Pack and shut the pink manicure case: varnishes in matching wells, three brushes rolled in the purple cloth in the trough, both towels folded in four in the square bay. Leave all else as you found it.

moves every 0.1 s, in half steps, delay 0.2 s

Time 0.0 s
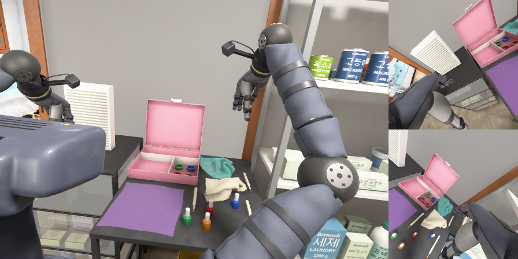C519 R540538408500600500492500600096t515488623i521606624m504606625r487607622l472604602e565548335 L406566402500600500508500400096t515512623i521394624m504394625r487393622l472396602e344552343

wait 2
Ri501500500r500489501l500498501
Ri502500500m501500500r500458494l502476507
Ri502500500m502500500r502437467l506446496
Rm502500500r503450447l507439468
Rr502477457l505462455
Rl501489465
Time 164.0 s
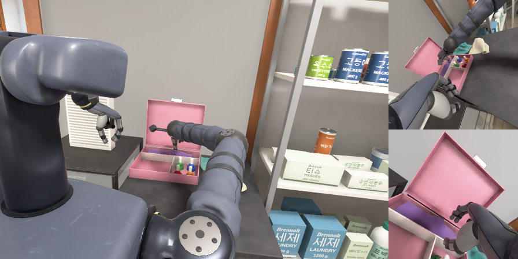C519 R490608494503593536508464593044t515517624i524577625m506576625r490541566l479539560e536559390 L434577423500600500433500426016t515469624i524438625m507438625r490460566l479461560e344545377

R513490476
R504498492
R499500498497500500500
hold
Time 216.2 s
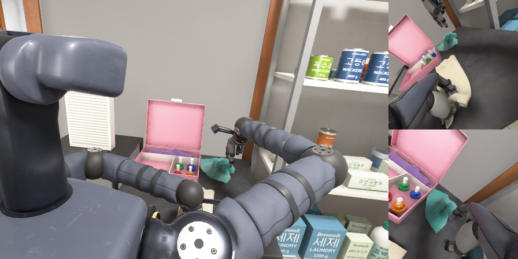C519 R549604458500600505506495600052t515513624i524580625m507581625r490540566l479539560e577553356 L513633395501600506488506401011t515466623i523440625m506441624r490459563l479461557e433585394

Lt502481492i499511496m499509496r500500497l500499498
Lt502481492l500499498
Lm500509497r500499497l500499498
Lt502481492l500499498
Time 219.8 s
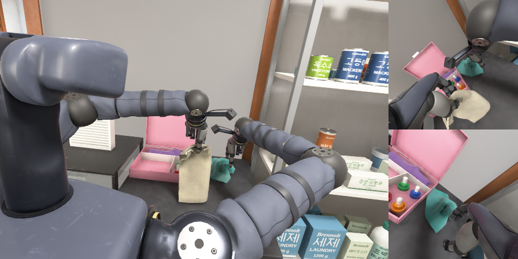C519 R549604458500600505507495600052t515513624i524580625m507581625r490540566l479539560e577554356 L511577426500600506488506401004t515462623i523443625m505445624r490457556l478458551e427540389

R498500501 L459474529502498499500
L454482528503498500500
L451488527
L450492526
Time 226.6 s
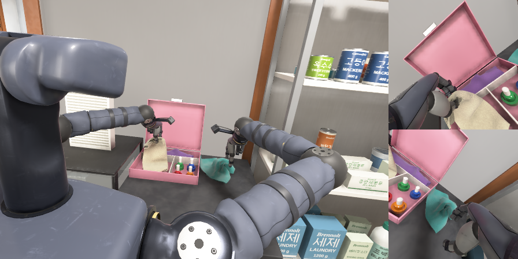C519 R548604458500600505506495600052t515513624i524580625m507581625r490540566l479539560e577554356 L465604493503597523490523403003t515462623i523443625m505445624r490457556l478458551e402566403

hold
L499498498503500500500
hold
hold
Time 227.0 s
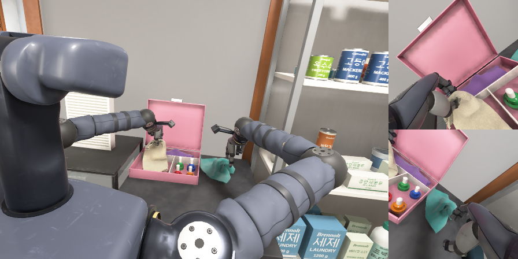C519 R549604458500600505506495600052t515513624i524580625m507581625r490540566l479539560e577554356 L465607495502597523490523403003t515462623i523443625m505445624r490457556l478458551e404567403

L500500500
hold
L500500500
L501500502
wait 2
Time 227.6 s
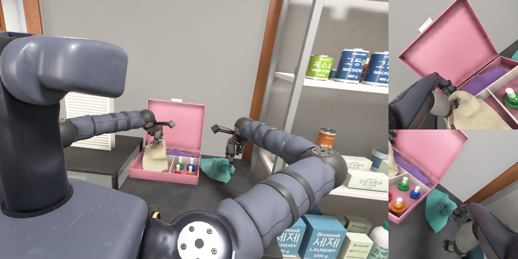C519 R548604458500600505506495600052t515513624i524580625m507581625r490540566l479539560e577554356 L465607495502597524490524404003t515462623i523443625m505445624r490457556l478458551e404567403

hold
L499484488499502498500
L498468477497504500500
L495460472497506500500
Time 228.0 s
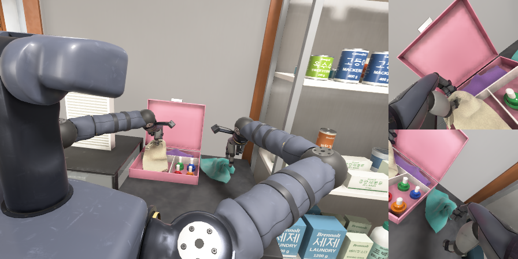C519 R549604458500600505506495600052t515513624i524580625m507581625r490540566l479539560e577554356 L465607495502597524490524403003t515462623i523443625m505445624r490457556l478458551e403567403

L495460472496506501500
L495460472496506501500
L498460472496508501500
L498460472497508500500t502478491e478474496
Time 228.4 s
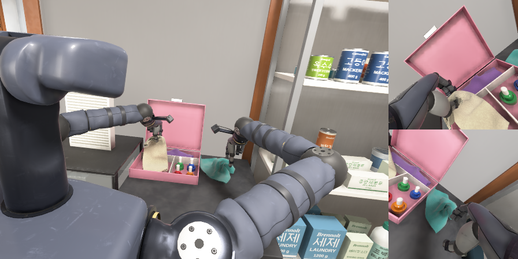C519 R548604458500600505506495600052t515513624i524580625m507581625r490540566l479539560e577554356 L465599489503598521486522403003t515462623i523443625m505445624r490457556l478458551e397562402

L496462471496506501500e481472494
L495462472496506501500
L498466472496508501500
L496470473497510502500
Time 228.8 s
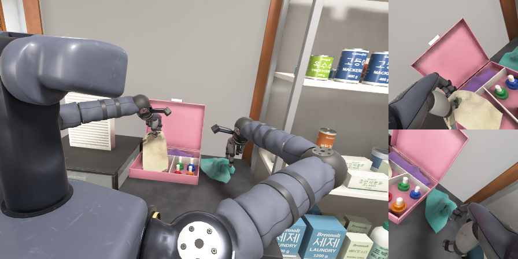C519 R548604458500600505506495600052t515513624i524580625m507581625r490540566l479539560e577554356 L464591483504598519481519404003t516462623i523443625m505445624r490457556l478458551e392557401

L495470472496510501500
L495470472496510501500
L496470473496510501500
L498472472496510501500
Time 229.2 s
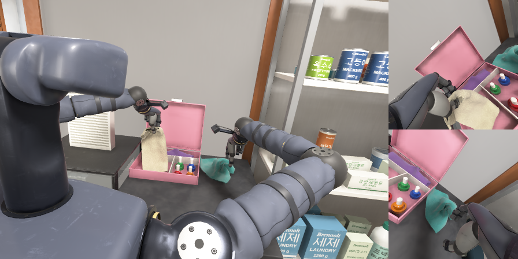C519 R549604458500600505506495600052t515513624i524580625m507581625r490540566l479539560e577554356 L463584477505599516474517405003t516462623i523443625m505445624r490457556l478458551e388554400

L496476473497510502500
L495478476498510501500
L497482478497510500500
L495486479496510501500
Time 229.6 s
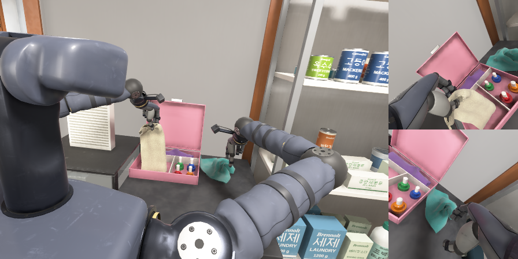C519 R549604458500600505506495600052t515513624i524580625m507581625r490540566l479539560e577554356 L462578471504599513467514407003t516462623i523443625m505445624r490457556l478458551e385551399

L496490483497510502500
L499494488498506501500e492492496
Li498513495
L500498500
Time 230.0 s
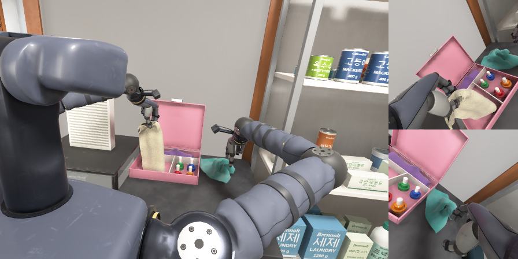C519 R548604458500600505506495600052t515513624i524580625m507581625r490540566l479539560e577554356 L462576467505599511460512409003t517462623i523443625m505445624r490457556l478458551e382550398

hold
hold
hold
hold
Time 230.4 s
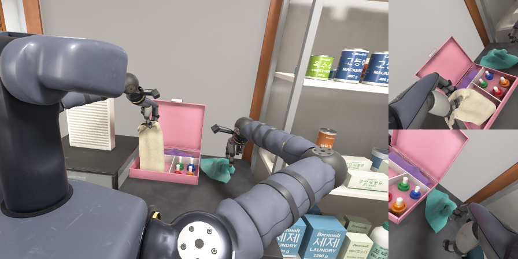C519 R548604458500600505506495600052t515513624i524580625m507581625r490540566l479539560e577554356 L462576467505599511460512409003t517462623i524443625m505445624r490457556l478458551e383550398

hold
hold
hold
hold
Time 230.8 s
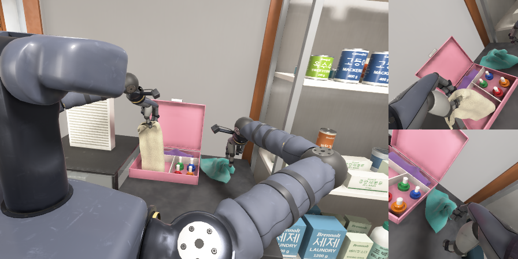C519 R549604458500600505506495600052t515513624i524580625m507581625r490540566l479539560e577554356 L462575467505599511460512409003t517462623i524443625m505445624r490457556l478458551e383550398

hold
hold
hold
hold
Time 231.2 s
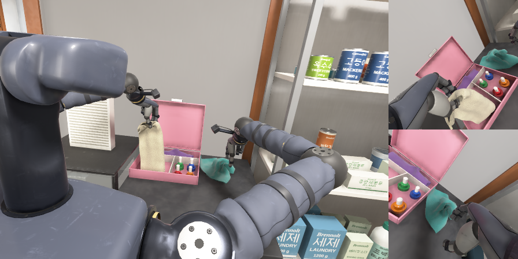C519 R549604458500600505506495600052t515513624i524580625m507581625r490540566l479539560e577554356 L462575467505599511460512409003t517462623i524443625m505445624r490457556l478458551e383550398

hold
L498508501502502499500
L498518504502504499500
L496524505502504499500
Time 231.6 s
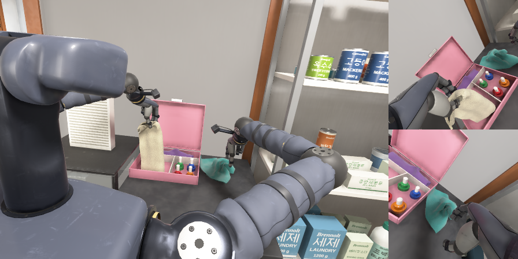C519 R549604458500600505506495600052t515513624i524580625m507581625r490540566l479539560e577554356 L462576467505599511460512409003t517462623i524443625m505445624r490457556l478458551e382550398

L496524505
L499522508502502499500
L500520510
L499520513502502499500
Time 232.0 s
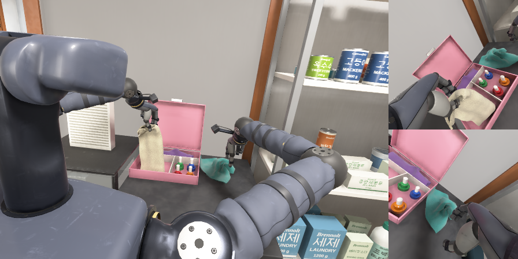C519 R548604458500600505506495600052t515513624i524580625m507581625r490540566l479539560e577554356 L461581468506599512458513410003t517462623i524443625m505445624r490457556l478458551e381554399

L500520517
L499520520503500500500
L501520519504500499500
L501520519
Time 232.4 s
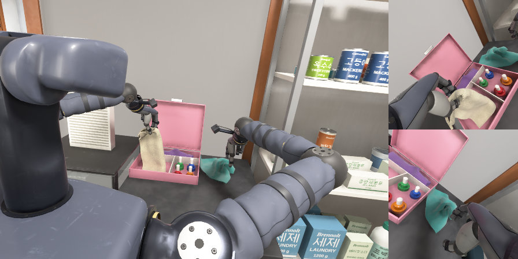C519 R548604458500600505506495600052t515513624i524580625m507581625r490540566l479539560e577554356 L461585472507599513457515411003t517462623i524443625m505445624r490457556l478458551e381557400

L499520523503500498500
L500520524
L501522522502500499500
L501520522503500498500
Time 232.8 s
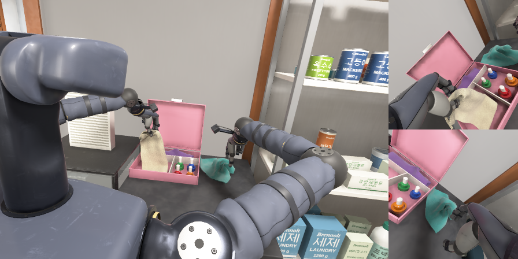C519 R549604458500600505506495600052t515513624i524580625m507581625r490540566l479539560e577554356 L461589477508599515457517411003t517462623i524443625m505445624r490457556l478458551e383560401

L499518520
L499512513
hold
hold
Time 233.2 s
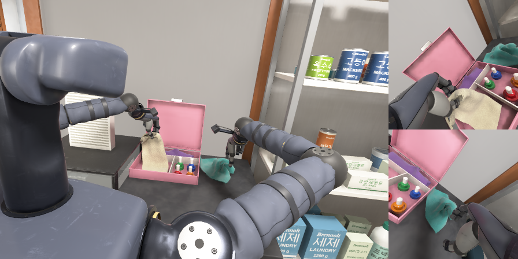C519 R548604458500600505506495600052t515513624i524580625m507581625r490540566l479539560e577554356 L461594481509598516457519412003t517462623i524443625m505445624r490457556l478458551e384563402

L500498500
Le503492500
hold
hold
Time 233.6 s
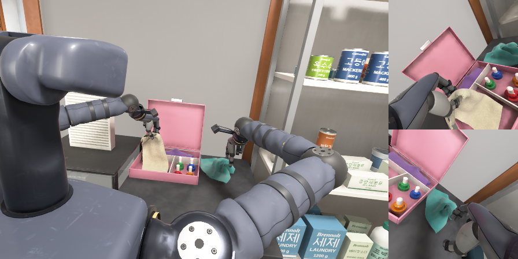C519 R548604458500600505506495600052t515513624i524580625m507581625r490540566l479539560e577554356 L462594481509598517457519412003t517462623i524443625m505445624r490457556l478458551e385562401

hold
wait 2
L501510509503494500500
L504520519503488500500
L506526525502486499500
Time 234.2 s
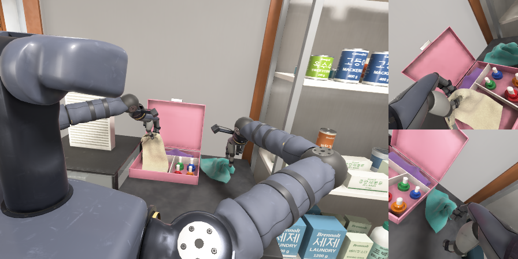C519 R548604458500600505506495600052t515513624i524580625m507581625r490540566l479539560e577554356 L462594482508598518459519411003t517462623i524443625m505445624r490457556l478458551e385562402

L507526527502486499500
L505526528502486499500
L507526527504486499500
L506524525504486499500
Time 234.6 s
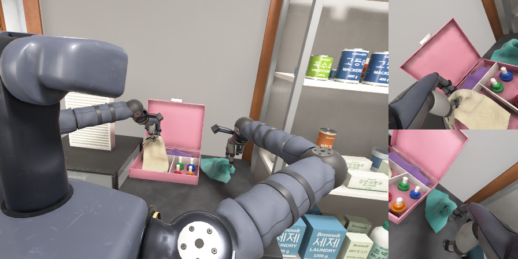C519 R549604458500600505507495600052t515513624i524580625m507581625r490540566l479539560e577554356 L463600488507598519468520407003t516462623i524443625m505445624r490457556l478458551e391565403

L505524524503484500500
L505526521502482499500
L506526515500482500500
L504524502498482501500
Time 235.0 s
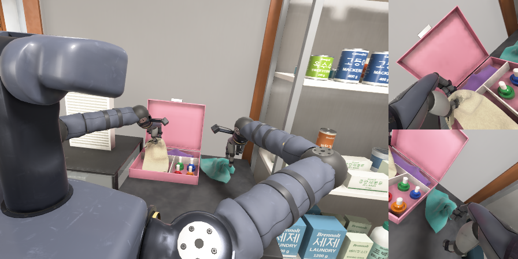C519 R549604458500600505506495600052t515513624i524580625m507581625r490540566l479539560e577554356 L464606493505598522480522405003t516462623i524443625m505445624r490457556l478458551e398568403

L502522486498482501500
L502518474496484501500
L502516472496486501500e497494500
L502516472496488501500e498494501
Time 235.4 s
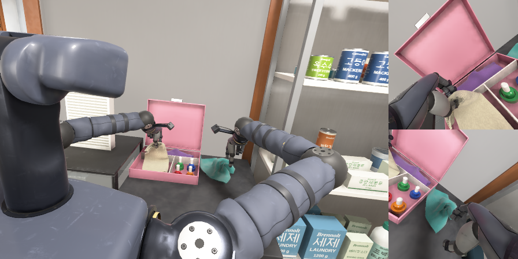C519 R549604458500600505506495600052t515513624i524580625m507581625r490540566l479539560e577554356 L465611491502598520492520402003t515462623i524443625m505445624r490457556l478458551e401569403

L502516472494488499500e494496499
L500518473493490500500
L500520476494492502500
L500524476496492501500
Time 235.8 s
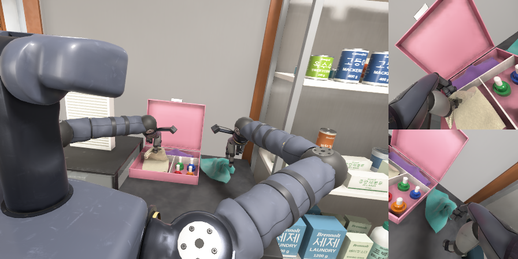C519 R549604458500600505506495600052t515513624i524580625m507581625r490540566l479539560e577554356 L465615485500599516500516401003t515462623i524443625m505445624r490457556l478458551e400568403

L500524476494492499500
L499524478494492499500
L502522482494494499500t503477490
L501522484496494501500
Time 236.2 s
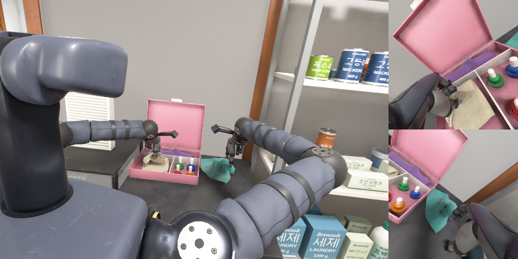C519 R548604458500600505506495600052t515513624i524580625m507581625r490540566l479539560e577554356 L465620480500599513506513401003t515462623i524443625m505445624r490457556l478458551e400570403

L501522487496496501500
L501522487496496501500
L499520488496496501500m500511495
L501514492497498500500
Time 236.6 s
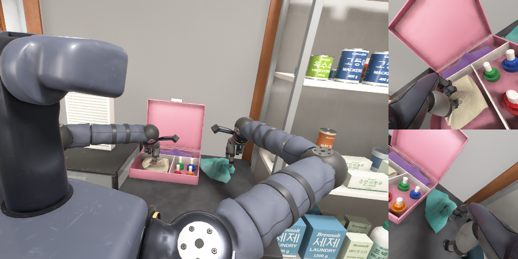C519 R549604458500600505506495600052t515513624i524580625m507581625r490540566l479539560e577554356 L465625477499600510510510401003t515462623i524443625m505445624r490457556l478458551e400572403

hold
hold
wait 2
L500504500
L500508500497500500500
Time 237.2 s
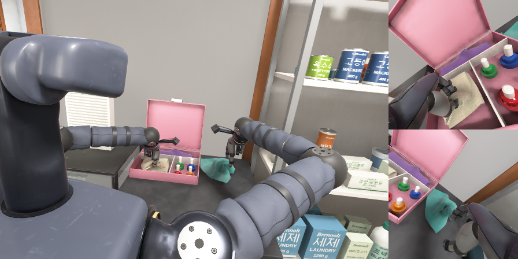C519 R549604458500600505506495600052t515513624i524580625m507581625r490540566l479539560e577554356 L465626476499600508511509401003t515462623i524443625m505445624r490457556l478458551e400573403

L500512500
L501510502
L500506500
hold
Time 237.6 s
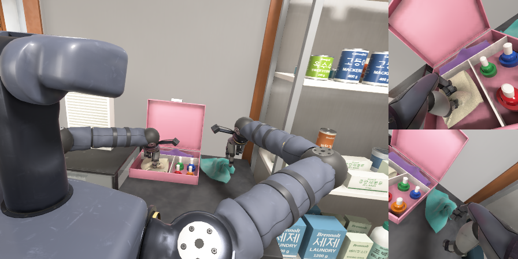C519 R549604458500600505506495600052t515513624i524580625m507581625r490540566l479539560e577554356 L466628476499600507511507401003t515462623i524443625m505445624r490457556l478458551e401574403

hold
L500502500
Lm500510495
Lt502487495i499504498m501503498r500501502l501501501
L499500498t501507500i500490500m501488501r500501503l501503503
L499500496t500521501i500481500m501479501r500502508l500502505
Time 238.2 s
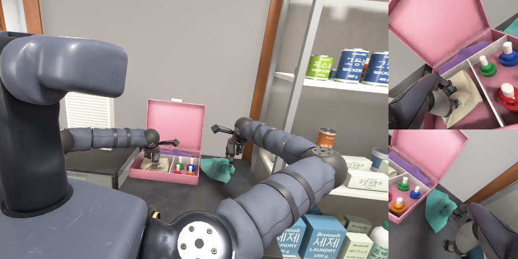C519 R549604458500600505506495600052t515513624i524580625m507581625r490540566l479539560e577554356 L466629476499600507511507401003t515462623i524443625m506445624r490458556l478458551e401574403

L499500496t500524501i500479500m500478501r500501505l500501504
L499500496i500482500m500482500
L500500497t500507500i499489499m499488499r500500502l500500502
L500498497t500501500i499494499
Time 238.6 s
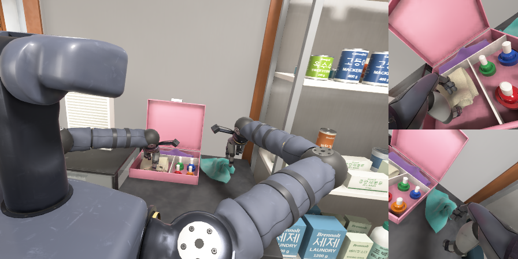C519 R549604458500600505506495600052t515513624i524580625m507581625r490540566l479539560e577554356 L466629475499600507511507401048t515484624i524421625m506421625r490459563l478460556e400574403

L501498494i500501500m500500501r500500502l500500502
L499498496i501505501m500505501r500500502
L499498496l501500501
L500494497m500504500l501500501
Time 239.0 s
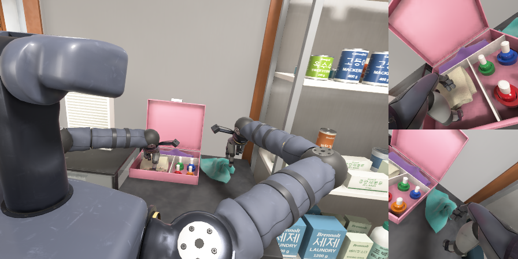C519 R549604458500600505506495600052t515513624i524580625m507581625r490540566l479539560e577554356 L466629474499600507511507401052t515485624i524418625m506417625r490460565l478460558e400574403

L500492497
L500486497l500501501
L499480498e500480500
L498466497e497474500
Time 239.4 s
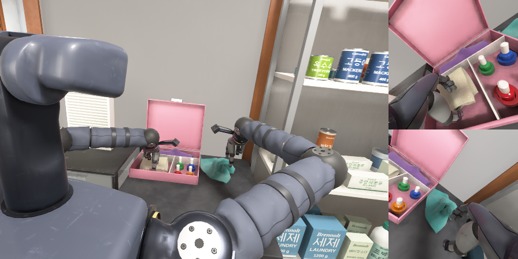C519 R549604458500600505506495600052t515513624i524580625m507581625r490540566l479539560e577554356 L466627474499600507511507401049t515485624i524421625m506421625r490460566l479461559e399573403

L498452494
L499440488500504500500
L500436486498508501500
L500456490
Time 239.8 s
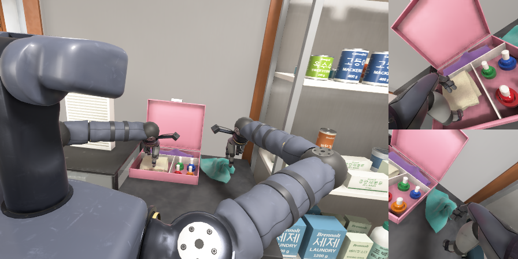C519 R549604458500600505507495600052t515513624i524580625m507581625r490540566l479539560e577554356 L465617472499600507510507401049t515485624i524421625m506421625r490460566l478461560e398567403

L499484496
hold
hold
R499512506500508500500 L503494483500514500500
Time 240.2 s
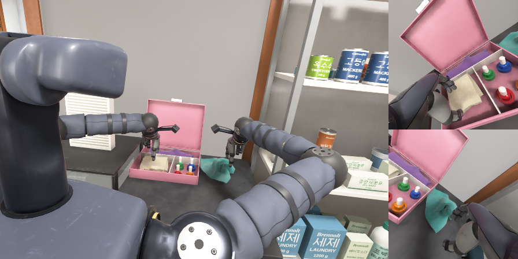C519 R549604458500600505506495600052t515513624i524580625m507581625r490540566l479539560e577554356 L465612471499600507507507400049t515485624i524421625m506421625r490460566l478461560e397565403

R498522514500514500500 L504486468499526498500
R498530518500518500500 L505482462499532498500
R497530520500518500500e481496525 L507482461499536498500e458488496
R498532518500518500500 L507480458498536501500
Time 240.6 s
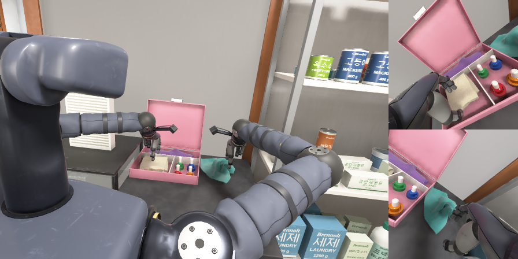C519 R548608460501600505515495599052t515513624i524580625m507581625r490540566l479539560e575555359 L466609466501600506492506401049t515485624i524421625m506421625r490460566l478461560e390564402

R498530518500518500500 L507480458498536501500
R499530516497518500500 L508484460497536500500
R499526516499516498500 L507488461497534500500
R498522511500512500500 L510492461498534501500
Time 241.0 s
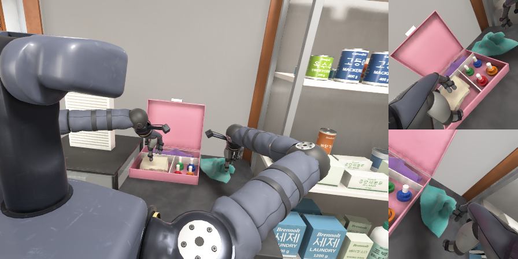C519 R548615464501600504528496596052t515513624i524580625m507581625r490540566l479539560e571555365 L468605457502600505465506406049t515485624i524421625m506421625r490460566l478461560e383562401

R499520508500510500500 L511496463498536501500
R499518508500510500500 L513498464498536501500
R499518508500510500500 L512498465499534498500e483506497
R499518506500508500500 L512500465499534498500e486506498
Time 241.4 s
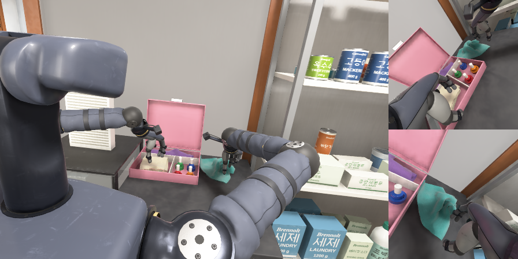C519 R548620467501600504537496593052t515513624i524580625m507581625r490540566l479539560e568556368 L471604449502600504442504419049t515485624i524421625m506421625r490460566l478461560e379564401

R499516506500508500500 L512500465498536501500e489508498
R499516506500508500500 L512500465498536501500e492508499
R499518506500506500500 L513500466498534501500
R498520504500504500500 L514502471498534501500
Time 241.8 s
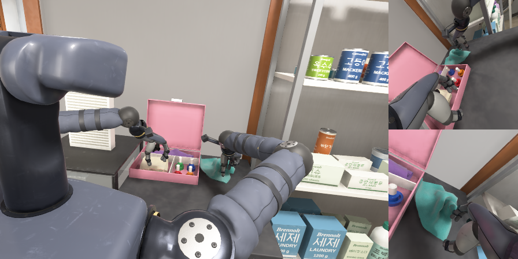C519 R548623468501600503542496591052t515513624i524580625m507581625r490540566l479539560e566558371 L473604441503600503422504437049t515485624i524421625m506421625r490460566l478461560e376565400

R500518503500504500500 L515502472500536500500
R501518502 L515504477499536498500
R500520500 L515504480499534498500
R500520500 L516504481500534500500
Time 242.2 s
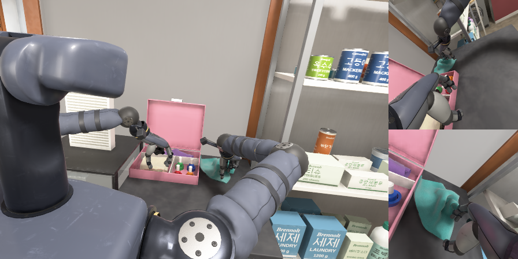C519 R547628469501600503545497589052t515513624i524580625m507581625r490540566l479539560e565560372 L476605435503600501409503460049t515485624i524421625m506421625r490460566l478461560e377568401

R500518500 L515504482500532500500
R500510500 L509502489500520500500
L502502496500508500500
hold
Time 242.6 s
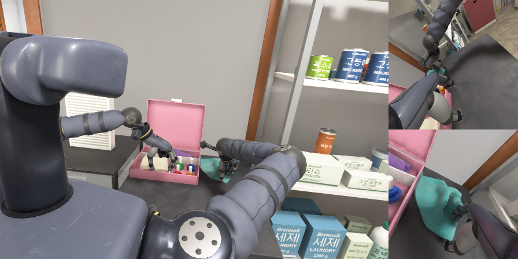C519 R548631469501600503545497589052t515513624i524580625m507581625r490540566l479539560e565561373 L479606431503600501402503480049t515485624i524421625m506421625r490460566l478461560e380571402

hold
R498506497e498496501
R498510494
R498512497
